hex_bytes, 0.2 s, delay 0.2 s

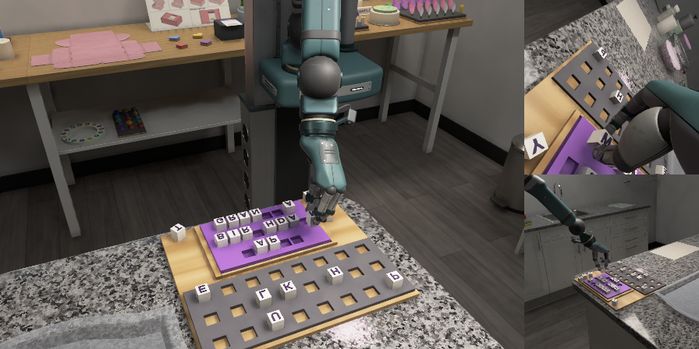R 92 493 638, -25 97 1, 28 9 -95, 7, tips 15 31 124, 16 62 125, 6 44 71. Base. Camera 561, 0 54 84, 100 0 0

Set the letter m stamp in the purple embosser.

77C65584C6FD6497CBFFF800800800800800800800800800800800800
